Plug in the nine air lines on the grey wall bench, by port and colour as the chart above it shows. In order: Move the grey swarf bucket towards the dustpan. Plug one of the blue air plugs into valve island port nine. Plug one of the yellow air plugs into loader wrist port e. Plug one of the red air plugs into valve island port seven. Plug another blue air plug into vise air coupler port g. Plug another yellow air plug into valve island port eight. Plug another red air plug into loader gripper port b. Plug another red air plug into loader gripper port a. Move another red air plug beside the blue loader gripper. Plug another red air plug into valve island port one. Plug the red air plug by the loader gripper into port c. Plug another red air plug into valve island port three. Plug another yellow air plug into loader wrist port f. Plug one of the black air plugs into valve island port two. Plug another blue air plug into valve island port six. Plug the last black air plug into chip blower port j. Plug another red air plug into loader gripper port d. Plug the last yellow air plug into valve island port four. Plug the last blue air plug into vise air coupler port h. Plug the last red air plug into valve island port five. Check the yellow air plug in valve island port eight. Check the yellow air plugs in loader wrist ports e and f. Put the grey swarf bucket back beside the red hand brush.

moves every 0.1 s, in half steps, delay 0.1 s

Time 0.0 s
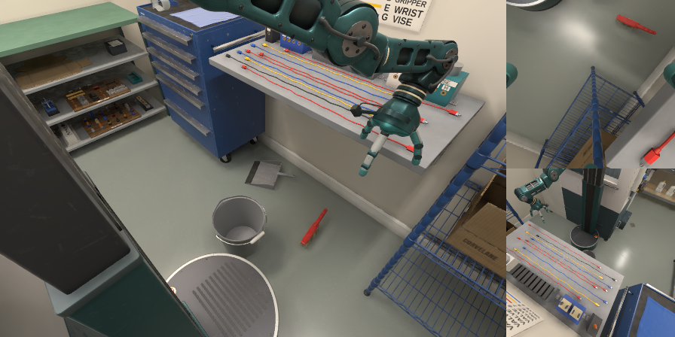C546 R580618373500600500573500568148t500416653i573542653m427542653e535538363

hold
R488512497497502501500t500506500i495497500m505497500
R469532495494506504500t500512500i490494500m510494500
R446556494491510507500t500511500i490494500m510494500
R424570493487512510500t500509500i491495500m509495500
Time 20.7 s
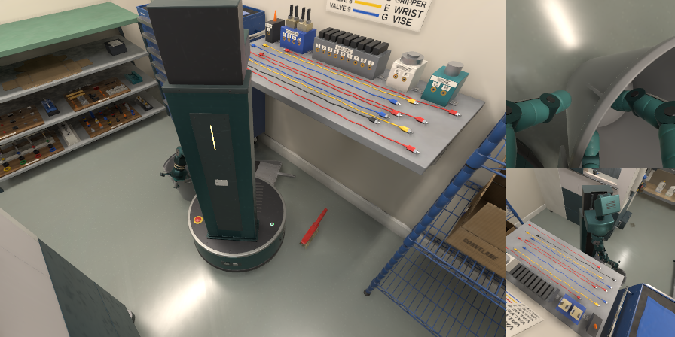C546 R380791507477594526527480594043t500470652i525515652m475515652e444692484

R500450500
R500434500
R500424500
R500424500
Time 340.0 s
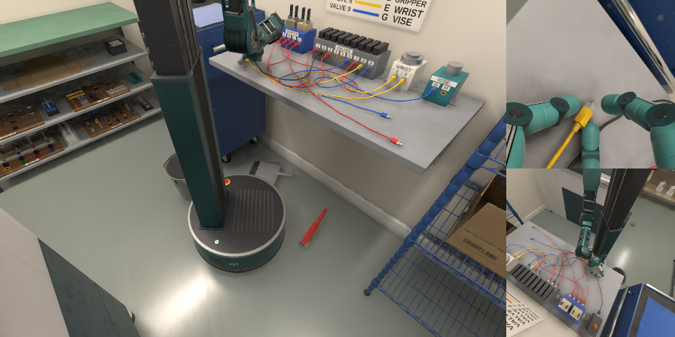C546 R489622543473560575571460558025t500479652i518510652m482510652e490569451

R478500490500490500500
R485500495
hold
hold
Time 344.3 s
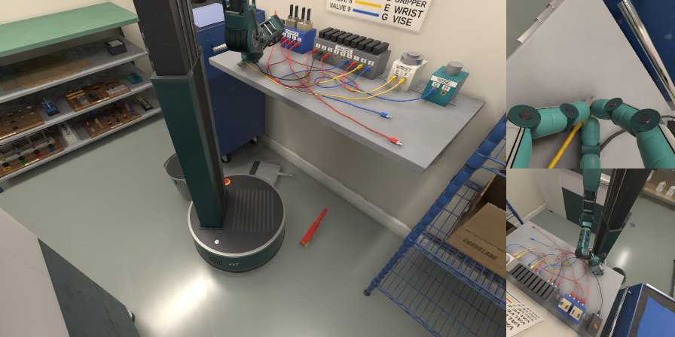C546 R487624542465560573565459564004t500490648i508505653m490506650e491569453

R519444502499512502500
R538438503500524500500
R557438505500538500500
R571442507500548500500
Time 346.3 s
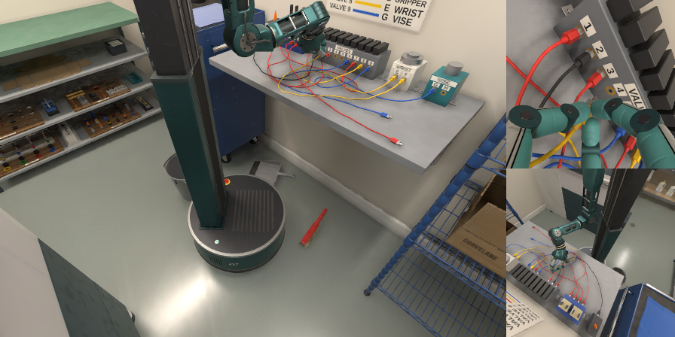C546 R568609517557563553582461458004t500490649i508505653m489506650e491569450

R538520512499508502500
R529516519
R515508515
hold
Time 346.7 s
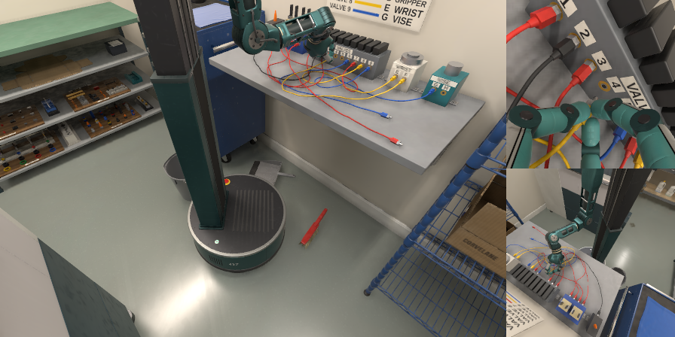C546 R576614519559564548580462453004t500490649i508505653m489506650e497568453

hold
hold
R500500500
R502500501
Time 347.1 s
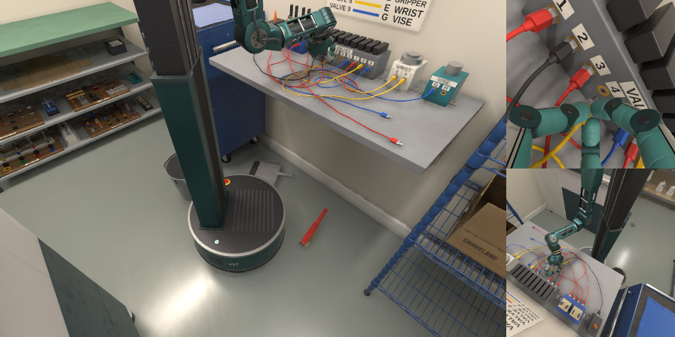C546 R577614520559564548580462453004t500490649i508505653m489506650e498568454

R508500506498504499500
R515500511497508501500
R518500514
R516500513
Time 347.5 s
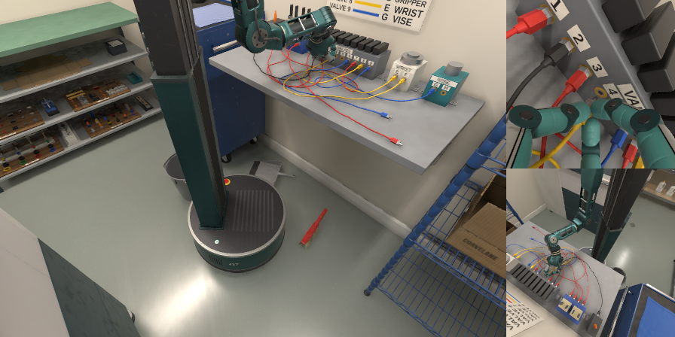C546 R578614521560565546578462451004t500490649i508505653m489506650e499568455

R514500513
R516498513
R520498515
R523498518
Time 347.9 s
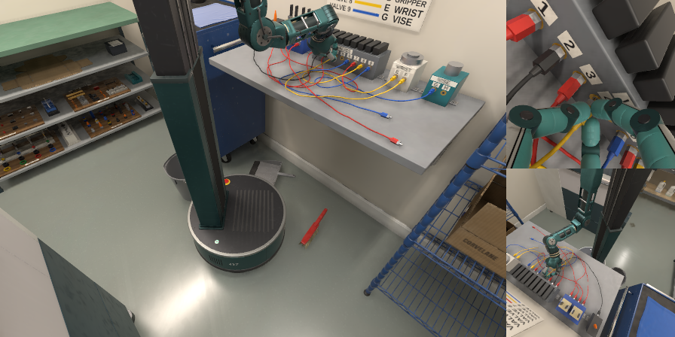C546 R580614523560566545578462451004t500491648i508505653m489506650e502568456

hold
R520498515i499499499
Ri500500499
Ri500500498
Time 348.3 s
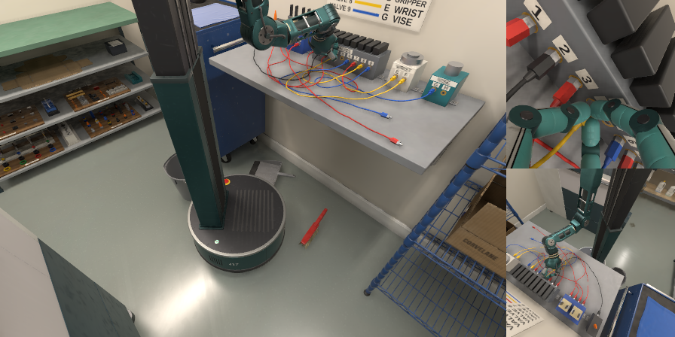C546 R581614524560566545578462451003t500491648i506504652m489506650e503567457

R513498510
R506500502i501501499
R500500496i502501500
R498500495
R498500495
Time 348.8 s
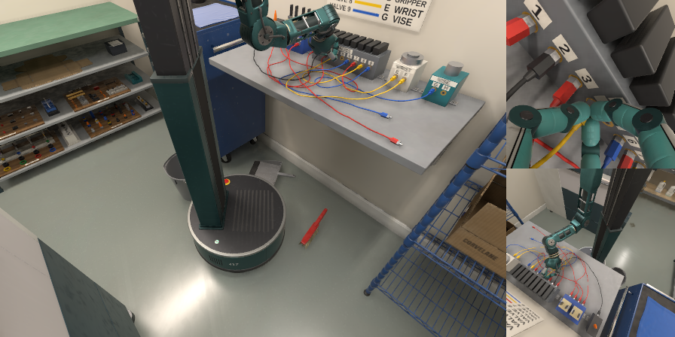C546 R581614523560565546578462451003t500491649i507504650m489506650e502568456

hold
Ri500500502
hold
Rt500511494m516491489
R496502494t500501500i500500499m501500500
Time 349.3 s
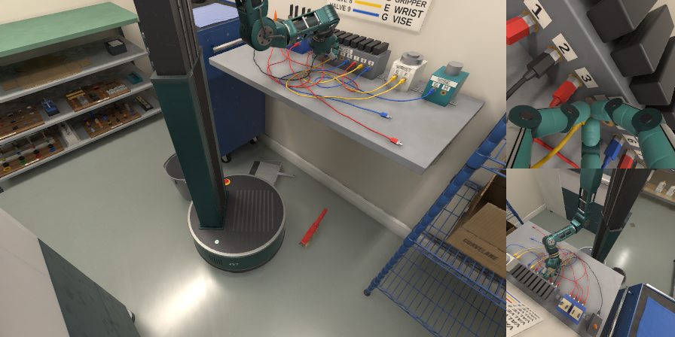C546 R581614523561565546578462451004t500490649i507504652m489506650e502568456

R494500493t500499500m499500500
hold
R492494492t500501499
R488482488
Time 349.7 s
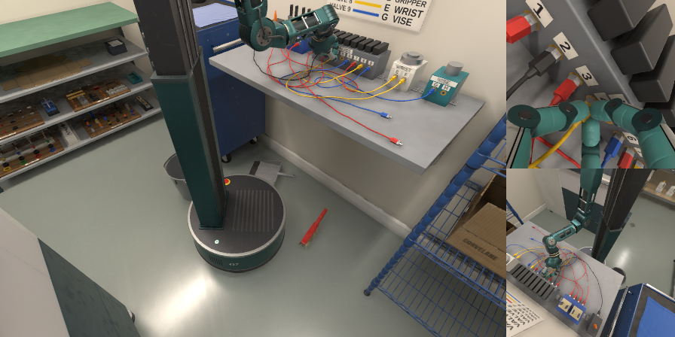C546 R581614523561565546578462451006t500489649i507504651m488507651e501568456

R479468473500498500500m501499500
R470458454501496498500t500499501i504503500m500500501
R475464432503506499500t500497503i506503501m499501502
R496480418501528498500t500495503i506503501m498501501
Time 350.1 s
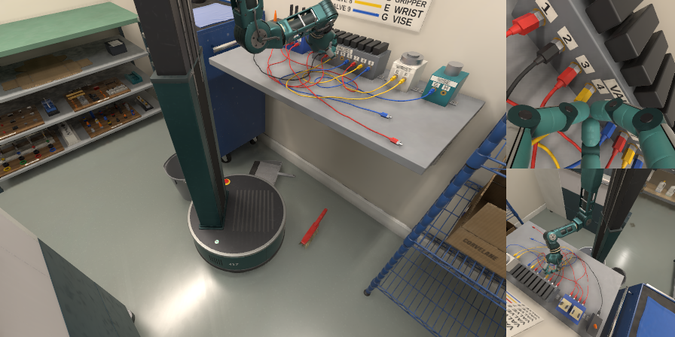C546 R577608517560565546579462452005t500490649i508505651m489506651e497569453

R517494411500546500500t500496502m498501501
R524500410500552500500t500497501i502501501m498501501
R526502409500554500500
R528500410498554499500
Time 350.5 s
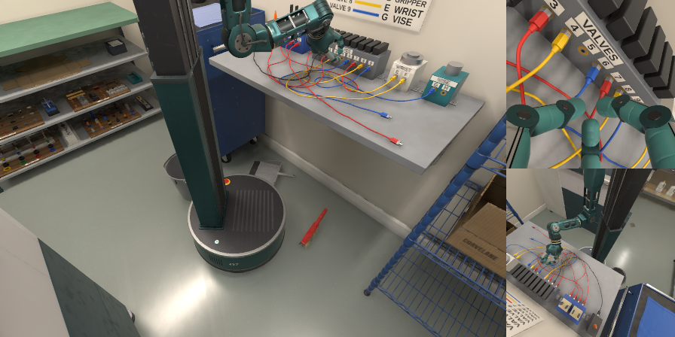C546 R578606499570565530563462432014t500485652i513508652m487508652e487569449

R528500410499552497500
R527502412499552497500
R527504412501554498500
R528504410499554497500
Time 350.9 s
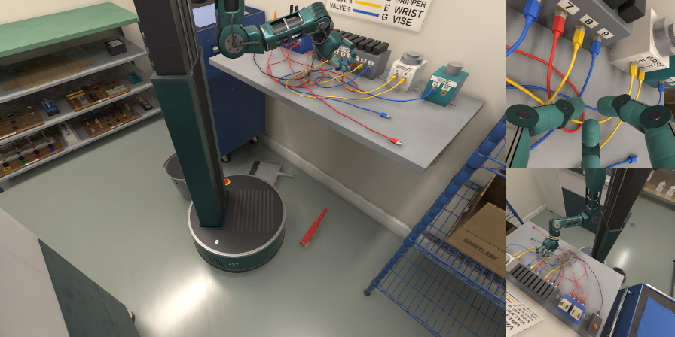C546 R584606480576564502534462414016t500484652i514508653m486508653e482569448

R528506410499552497500
R530508411497552497500
R530508411497554497500
R532508411497554497500
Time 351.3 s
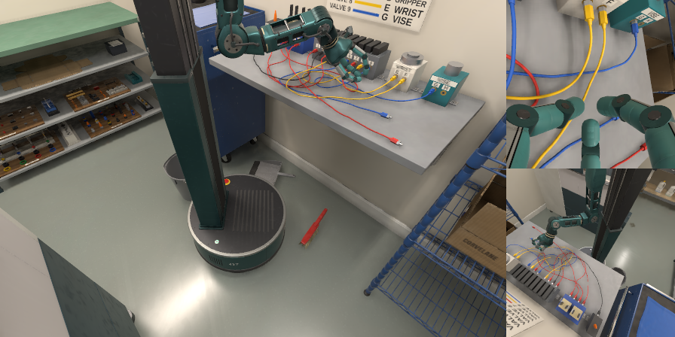C546 R590607460573563473500461408016t500484652i514508653m486508653e483569448

R531510413497552497500
R531512418497548497500
R523522436499538497500
R514538463498522499500
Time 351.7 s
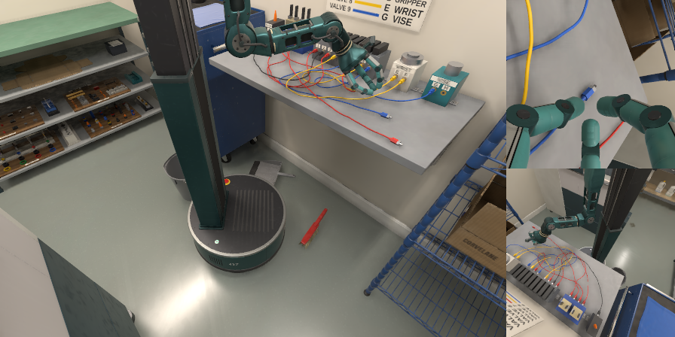C546 R597610440558561446463461416016t500484652i514508653m486508653e492569450

R505540485498510499500
hold
hold
hold
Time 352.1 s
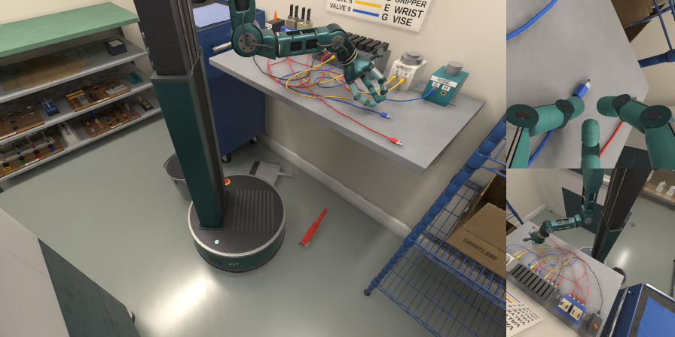C546 R598616436554560441457460419016t500484652i514508653m486508653e493569450

hold
R514514488t500497500i503501500m497501500
R529526478t500495500i504503500m496503500
R533532473
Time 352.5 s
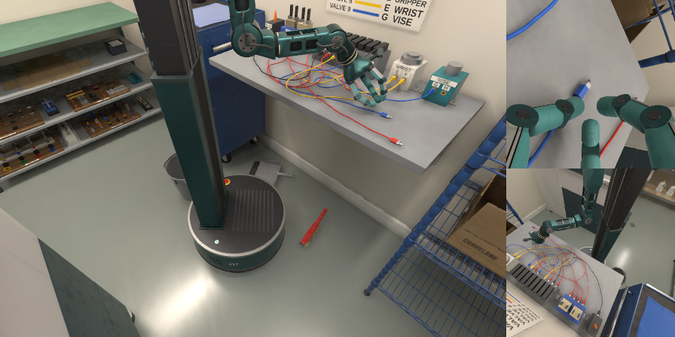C546 R600617435554560441457460419018t500483652i515509653m485509653e496569450

R528534475
R517534486
R507526494
R499516502
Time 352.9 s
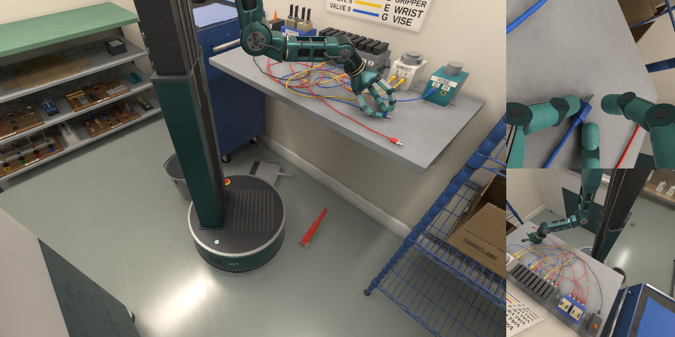C546 R605623431554560441457460419025t500479652i518510653m482510653e501568449

R495514502
Rt500497502m497501501
hold
Rt500496502m496502501
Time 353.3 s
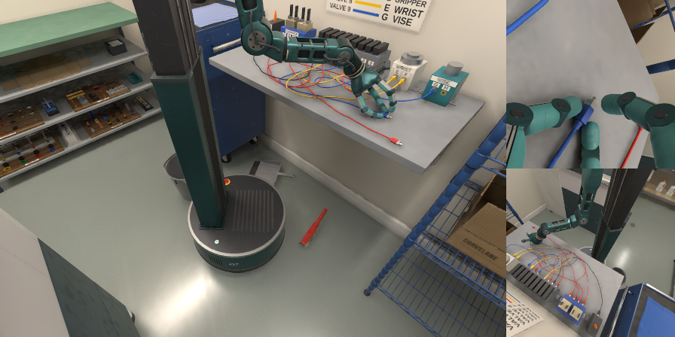C546 R605624431555559441456460419023t500481651i518510653m484509652e501568449

Rt500502501i495497500m502499501
Rt500503501
hold
Rt500498501i495497500m498501501
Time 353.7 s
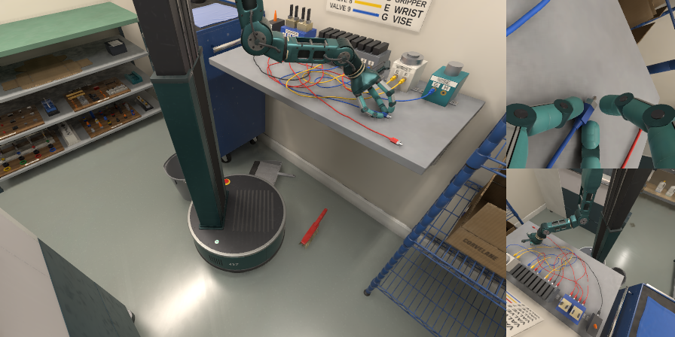C546 R605624431555559441456460419017t500484652i515509653m486508652e501568449

Ri495497500
Ri495497500
Ri495497500
Ri495497500
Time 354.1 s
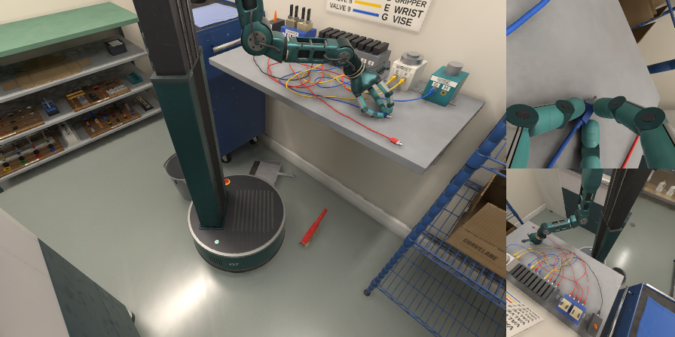C546 R605624431555559441456460419012t500484652i509505653m486508652e501568449

Rt500499501m499501501
Rt500509496i487493491m511493494
Rt500519490i476486479m524486484
Rt500528482i468482468m533481472
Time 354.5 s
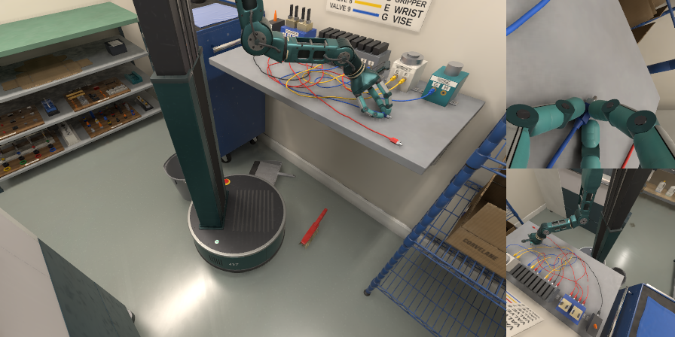C546 R605624431555559441456460419008t500485652i505503652m486508651e501568449

Rt500525483i470483470m530483474
Rt500523485i472484473
Ri472484472
hold
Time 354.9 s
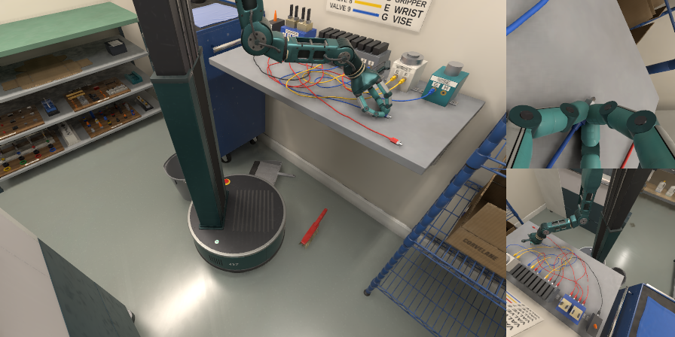C546 R605624431555559441456460419000t500490649i502501649m489506650e501568449

hold
Ri508505505
Ri514508507
Ri511506506
Ri504502502
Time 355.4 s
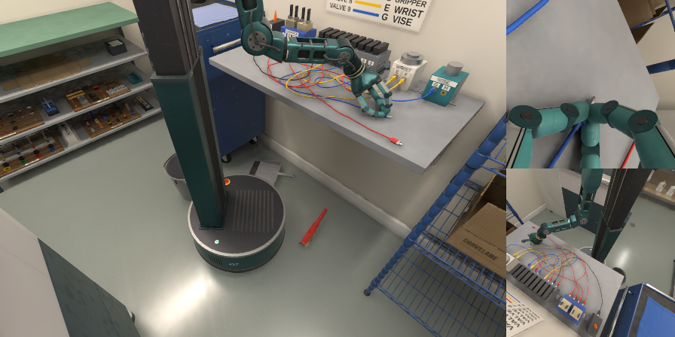C546 R605624431555559441456460419003t500490649i506503652m489506650e501568449

Rt500521486i497499499m530483474
hold
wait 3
R495492502
R497472501501498503500
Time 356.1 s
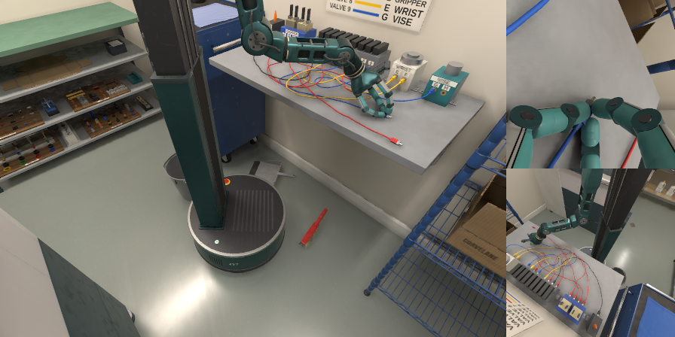C546 R605624431555559441456460419005t500490649i509505653m489506650e502568449

R507452503502490501500
R514448504500478500500
R517456505500464500500
R525464507500454500500
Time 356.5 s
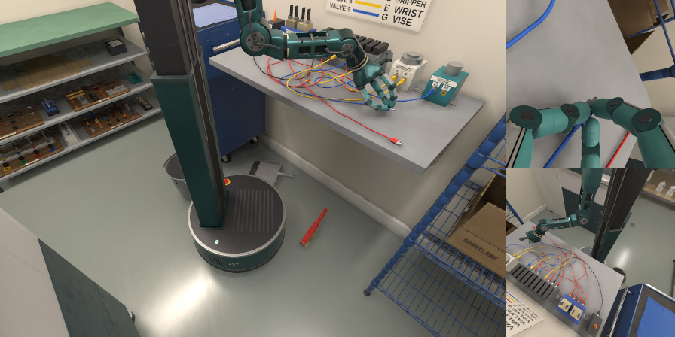C546 R607615432560560448466460415005t500491649i509505653m489506650e500568449

R532470507500450500500
R534470508500450500500
R531472509500452500500
R527474507500456500500
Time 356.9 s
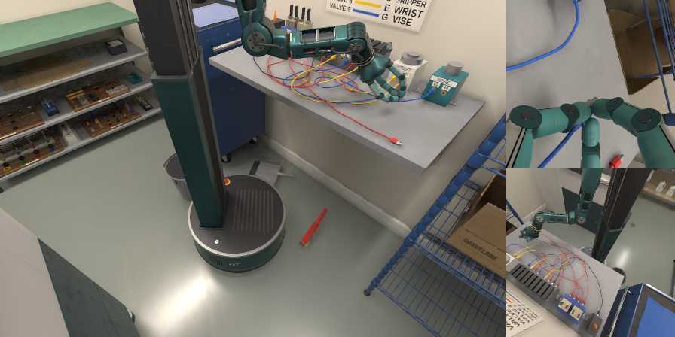C546 R613609434574561471497461408005t500491649i509505653m489506650e505567446

R522478505500464500500
R516484503500474500500
R510492502500486500500
R503498503
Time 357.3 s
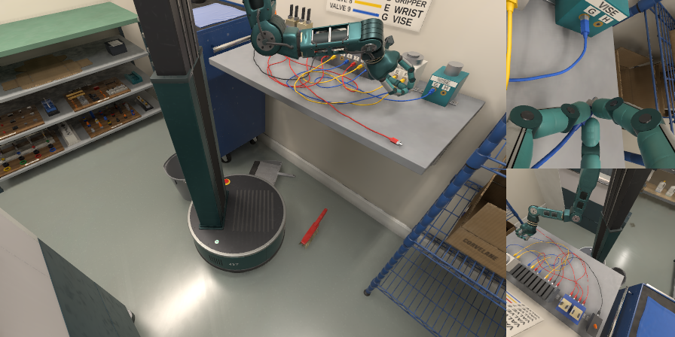C546 R617605436579560488517460410005t500491649i509505653m489506650e511566444

hold
R499500502
hold
hold
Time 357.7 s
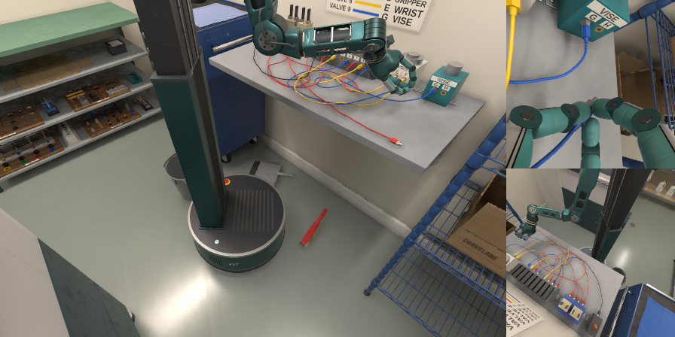C546 R617605436579560490519461410005t500491649i509505653m489506650e511566443

hold
Re502508501
Re503518499
R500498500e503524499
Re504526500
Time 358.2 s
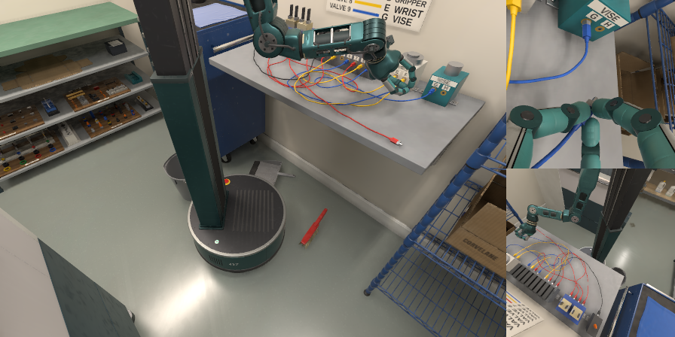C546 R617605436579561490519461410005t500491649i509505653m489506650e511567443

Re505530498
Re507534499
Re507536499
Re510538498
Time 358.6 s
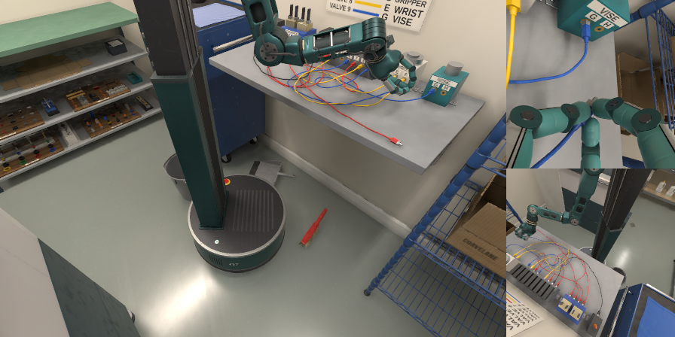C546 R617604436579560490519461410005t500491649i509505653m489506650e512573443

Re510540498
Re512540497
Re512540497
Re515540496
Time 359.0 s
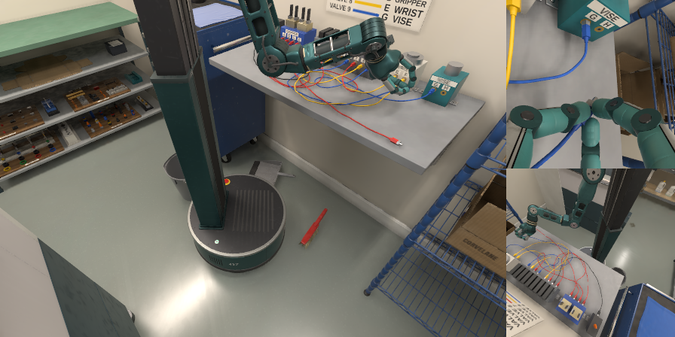C546 R617604436579560490519461410005t500491649i509505653m489506650e514582443

Re517540496
Re518538495
Re518538495
Re519536495
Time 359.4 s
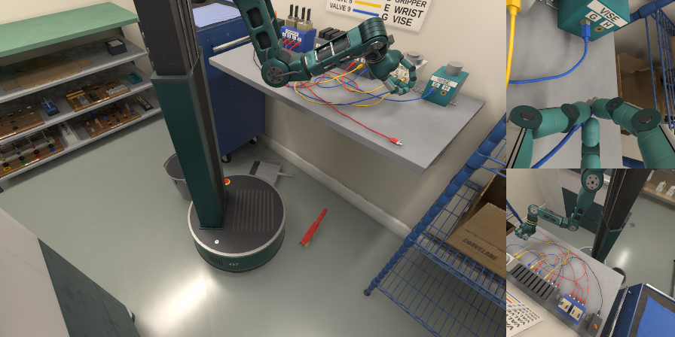C546 R617604436579561490519461410005t500491649i509505653m489506650e517590442

Re519536495
Re522534494
Re519530495
Re517524496
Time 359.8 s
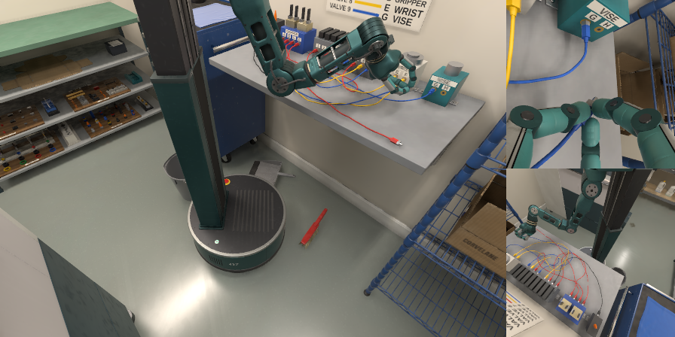C546 R617604436579560490519461410005t500491649i509505653m489506650e521597441

Re512518497
R500502500e510516498
Re508512497
hold
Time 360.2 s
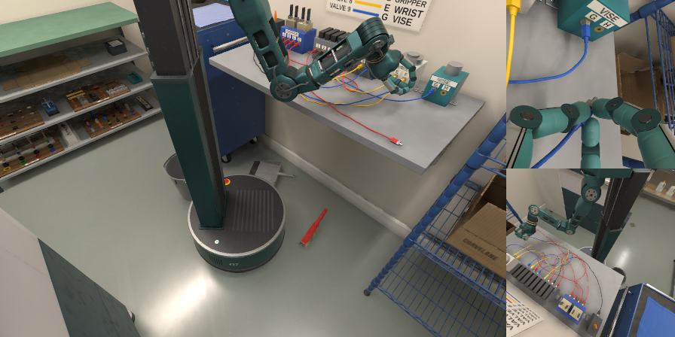C546 R617605436579560490519461410005t500491649i509505653m489506650e524602440

hold
hold
hold
R510504498496488500500
R524504495491474500500
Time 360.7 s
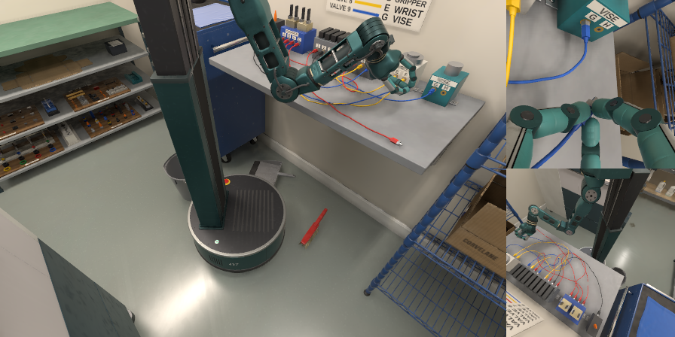C546 R617604436579560490519461410005t500491649i509505653m489506650e524602440

R536504492488462502500
R544504489485456500500
R549504488485450495500
R550506489483450493500
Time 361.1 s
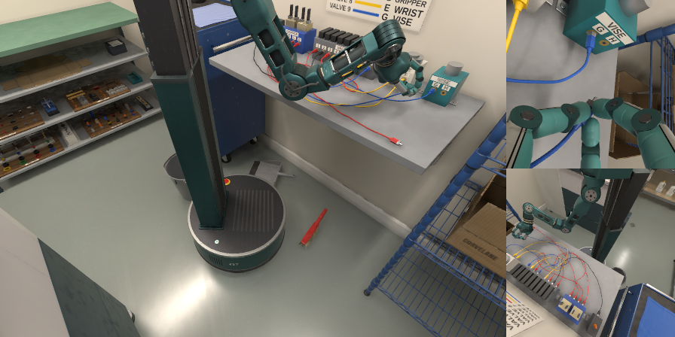C546 R624605435580560504539454420005t500491649i509505653m489506650e532598436

R552508490483450493500
R554512495485452495500
R554518502489460500500
R552522505493468506500
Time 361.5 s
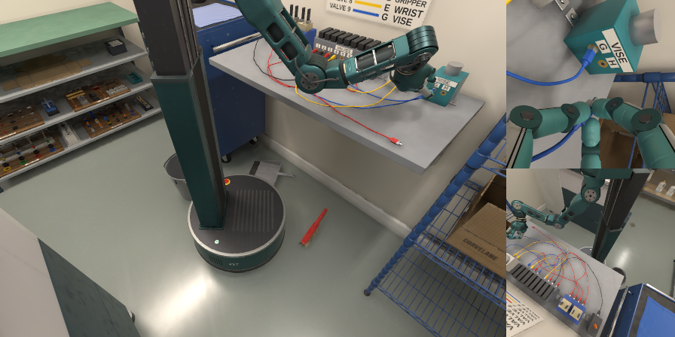C546 R636607434576558528563443447005t500491649i509505653m489506650e546585429

R547526512495476507500
R545524517496482505500
R536524522
R530516522
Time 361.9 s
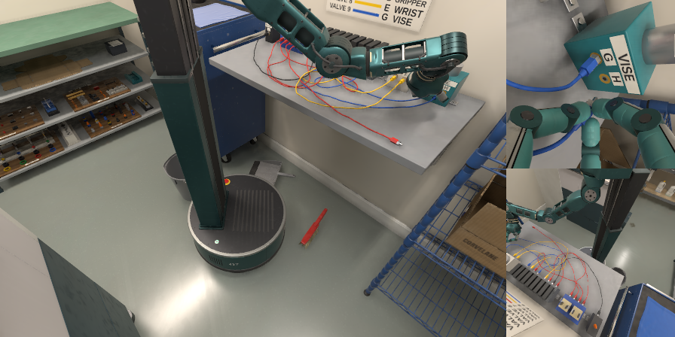C546 R645612437569562538572444459005t500491649i509505653m489506650e555575428

R515510515499500502500
R506502507
hold
hold
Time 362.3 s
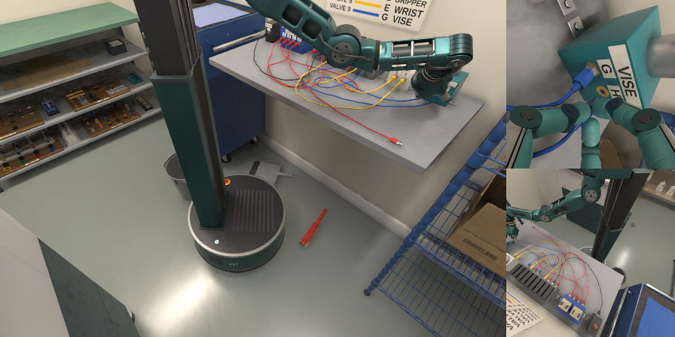C546 R649614440568563538573444461005t500491649i509505653m489506650e559570429

hold
R508502506501502498500
R519502512502502496500
R523500517
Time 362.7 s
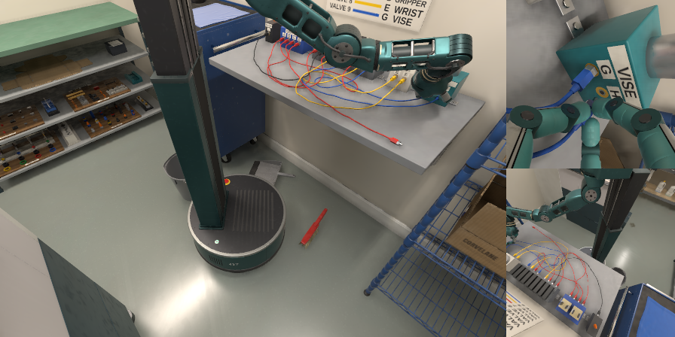C546 R650615440569562538572444460005t500491649i509505653m489506650e559570429

R521498518
R519498517
R522496520
R521496518501500498500
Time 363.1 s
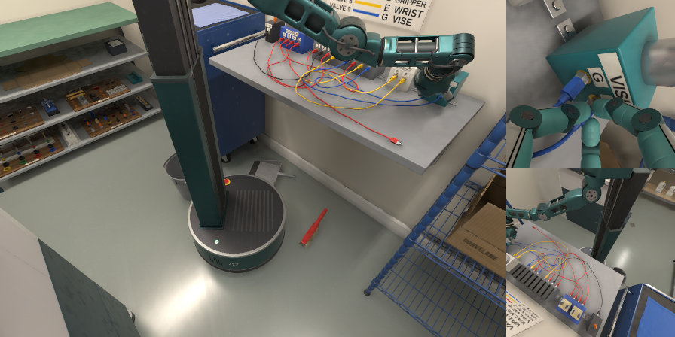C546 R652615442569562538572444459005t500491649i509505653m489506650e562566430

hold
hold
hold
Ri503502501
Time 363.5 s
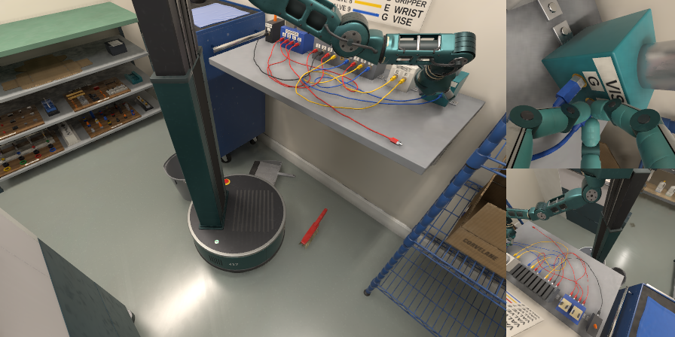C546 R653614443569562538572444459004t500491649i507504652m489506650e563564431

R510500511i504502502
R503500503i505503502
R494502498i506503503
R495502496i506504503
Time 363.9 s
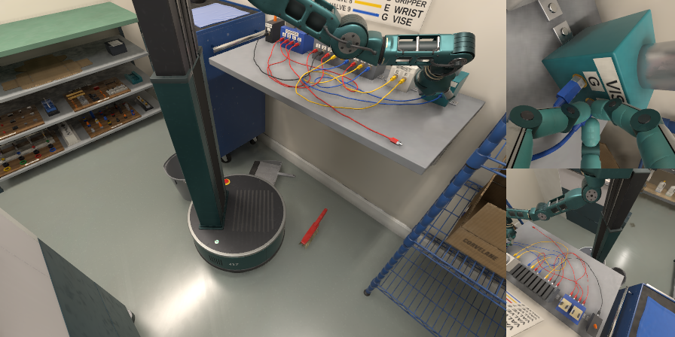C546 R653614443569561538572444459004t500491649i508504653m489506650e562565431

R495502496
R496500494
hold
Rt500492504i507504499m507496497
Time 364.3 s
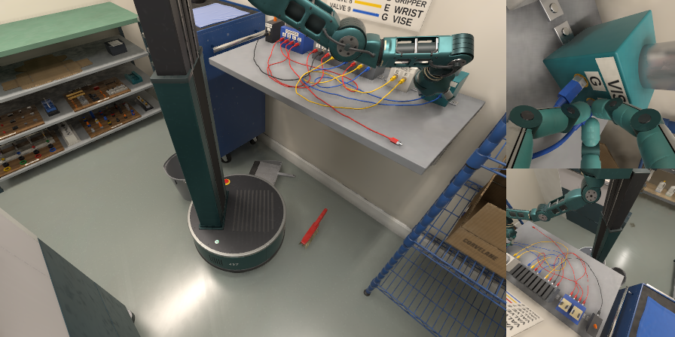C546 R653614443569561539572444459005t500491649i509505653m489506650e561566430

Rt500490505i508504499m495503503
R496500494t500489505i508505499
R495502496t500492503i507504500m494504503
Rt500495502i502501500m497502501
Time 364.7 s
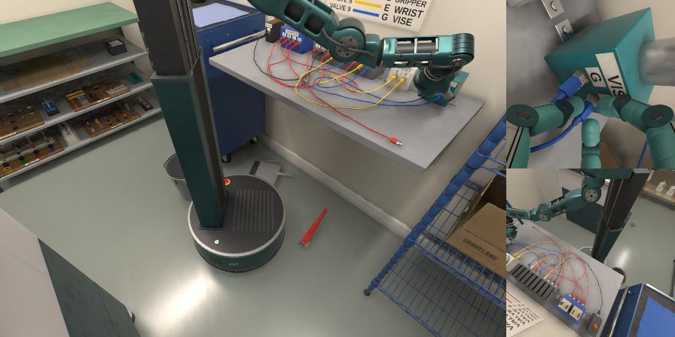C546 R652614442570561538572444459018t500482653i515509652m486508652e561567430

R496496498i499499501m501500500
R493488497
R490480493t500499500i498499500
R491478492t500501499
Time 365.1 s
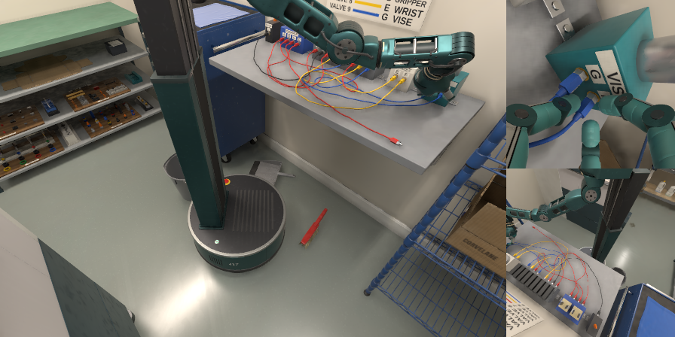C546 R651613441569561538572444459021t500479655i516509653m485509653e560568430

R493484495t500503499
Rt500504499
Rt500503499
hold
hold
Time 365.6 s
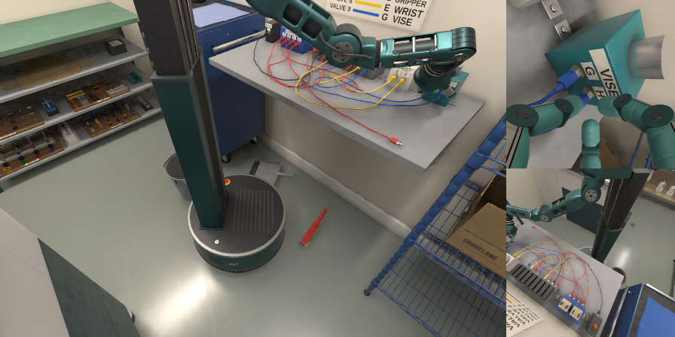C546 R650610440569561538572444459017t500483653i515509652m486508653e559570429

R501500498
Re501488498
Re500476500
Re498466499
R498502499e500464500
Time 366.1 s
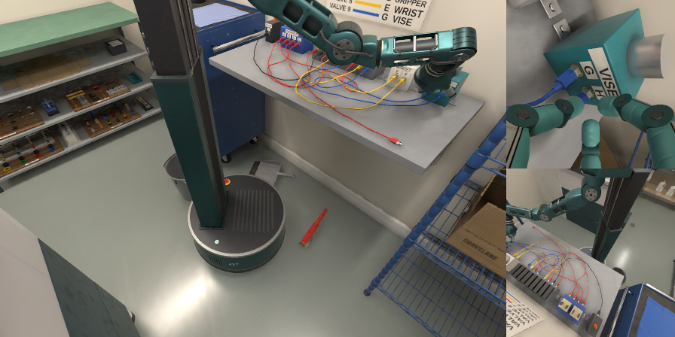C546 R650610440569561538572444459017t500483653i515509652m486508653e559565429

Re501462498
Re503464499
R500498500e503468499
Re503478499
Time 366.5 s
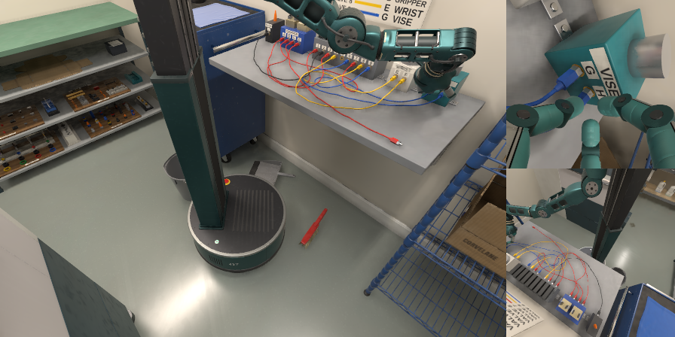C546 R650610440569561538572444459017t500483653i515509652m486508653e559560429

hold
hold
hold
R482484486499498502500
